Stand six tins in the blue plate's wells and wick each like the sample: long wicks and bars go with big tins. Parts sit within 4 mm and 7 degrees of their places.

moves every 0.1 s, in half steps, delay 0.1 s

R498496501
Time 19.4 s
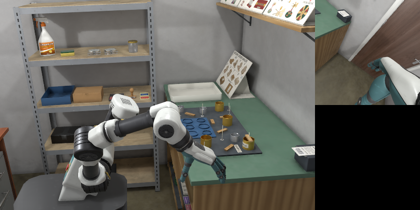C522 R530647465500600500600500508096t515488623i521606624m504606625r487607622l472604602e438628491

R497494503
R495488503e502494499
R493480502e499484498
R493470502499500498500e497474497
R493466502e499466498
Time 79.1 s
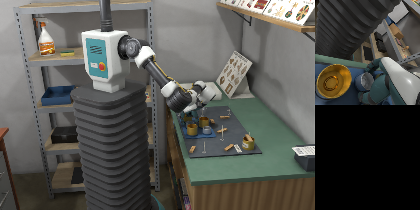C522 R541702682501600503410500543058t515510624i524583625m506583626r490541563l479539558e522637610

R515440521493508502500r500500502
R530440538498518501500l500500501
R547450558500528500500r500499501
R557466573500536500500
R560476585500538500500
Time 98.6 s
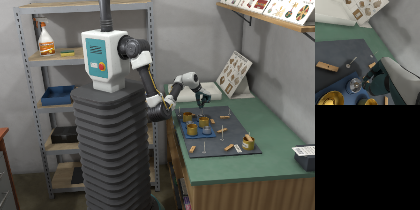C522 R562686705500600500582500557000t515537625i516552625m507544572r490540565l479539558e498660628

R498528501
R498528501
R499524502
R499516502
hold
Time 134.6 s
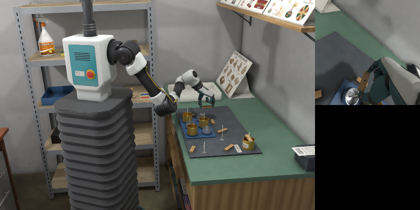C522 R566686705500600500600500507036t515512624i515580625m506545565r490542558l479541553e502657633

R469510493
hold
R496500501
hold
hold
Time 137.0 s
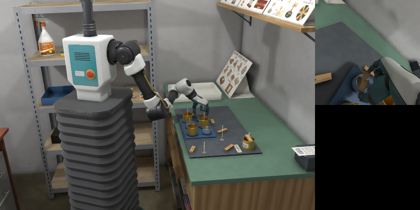C522 R561699704502600498600498508036t515512624i515580625m506545565r490542558l479541553e495660633

Rt500501500i500499500
Rt500498500i500502500
Rt500496500i500504500
Rt500495500i500506500m500499502r500500502l500500502
Rm500499505r500498503l500498503
Rt500499500i500502500m500500506r501497504l501498503
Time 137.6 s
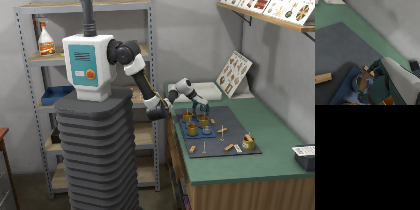C522 R561699704502600498600498508042t515508624i515585625m506544565r490542558l478541553e495660633

Rm500500506r500498503l501499503
R498488499m500500504r500500502l501499502
R498474501501500502500m500500503r500500502l500500502
R493466508503506503500r500500502l500500502
R487466521503516503500m500500501
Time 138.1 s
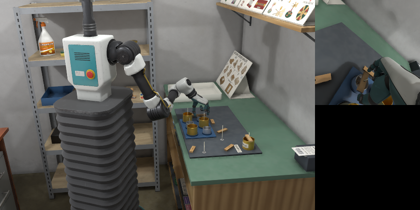C522 R561696704501600499600499508044t515507624i515587625m506544574r490539564l479539558e496659634

R479476535500526500500r500501501
R471484548500532500500r500501501l500500501
R468492553500534500500r500501501
R467494555500536500500
R469498554498536499500
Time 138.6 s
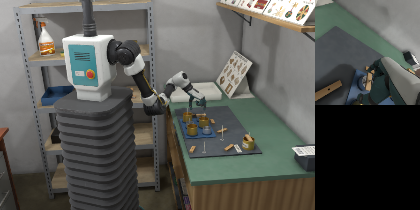C522 R555692715500600500598500483044t515507624i515587625m506544574r490540566l479539560e488659654

R470502552498536499500
R471512550500536500500
R472522546500536500500
R475532536500536500500
R482536524501532498500
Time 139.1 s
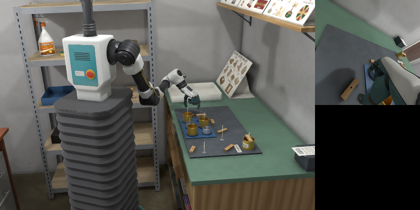C522 R549695727500600499589500455044t515507624i515587625m506544574r490540566l479539560e484653670

R490534512501524498500
R494526505500518500500
R496516499500512500500
hold
hold
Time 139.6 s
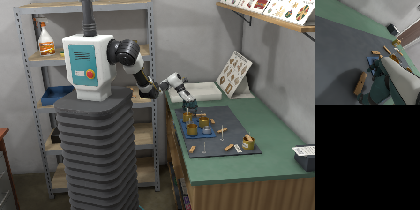C522 R546703730500600499578499437044t515507624i515587625m506544574r490540566l479539560e483648678

hold
R498508499t500494500i500506500
R498518499
R498522499
R498516499
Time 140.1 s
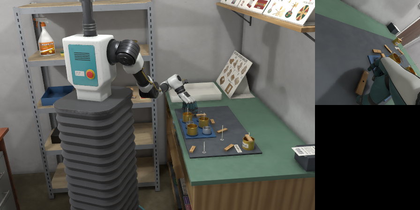C522 R546707730500600499578499437052t515501624i515593625m506544574r490540566l479539560e484647679

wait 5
R499496498
hold
hold
hold
Rt500506500i500495500
hold
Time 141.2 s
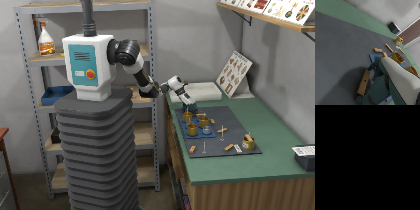C522 R546708730500600499578499437050t515502624i515592625m506544574r490540566l479539560e484647679

Rt500506500i500495500
Rt500505500i500495500
Ri500496500m500500499
Rt501508500i501493500m500500497r500500497l501500497
R496488499502498501500
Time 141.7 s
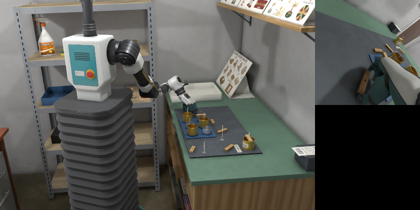C522 R546708730500600499578499437045t515506624i515588625m506544574r490540566l479539560e484647679

R497472497t501509500i501492500m500500497r500500497
R497452495502498501500t500509500m500500497r500500497l501500497
R497436495500494500500m500500497
R497428491500484500500m500500497r500500497l500500498
R496428486500472500500
